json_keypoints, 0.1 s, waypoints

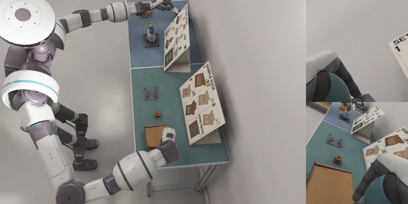R 674 -358 134, -2 8 -100, 35 93 7, 0, tips 21 46 153, 25 71 155, 8 54 93. L 856 753 150, 88 1 -48, -47 -19 -86, 0, tips 22 -49 152, 25 -66 155, 9 -56 80. Base. Camera 546 -888 1393, 6 53 -84, 100 -10 0
{"right": {"points": [676.5, -367.7, 253.1, 670.4, -366.8, 132.9, 677.5, -348.2, 134.3], "thumb": [21.5, 45.6, 153.0], "index": [24.6, 70.7, 155.2], "middle": [8.4, 54.3, 92.7]}, "left": {"points": [750.5, 752.5, 207.3, 851.3, 751.3, 141.3, 860.6, 755.0, 158.6], "thumb": [21.6, -49.3, 152.4], "index": [25.3, -65.8, 154.6], "middle": [8.7, -55.9, 79.6]}, "base": [0.0, 0.0, 0.000]}

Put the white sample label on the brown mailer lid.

{"right": {"points": [676.1, -367.6, 252.9, 670.0, -366.8, 132.6, 677.1, -348.1, 134.0], "thumb": [21.5, 45.2, 153.2], "index": [24.4, 70.8, 155.5], "middle": [8.5, 54.4, 93.2]}, "left": {"points": [743.4, 750.1, 223.8, 843.1, 749.1, 156.3, 853.1, 753.0, 174.3], "thumb": [22.4, -53.2, 151.2], "index": [25.8, -61.5, 152.3], "middle": [8.7, -55.5, 79.3]}, "base": [-0.4, 0.0, 0.000]}
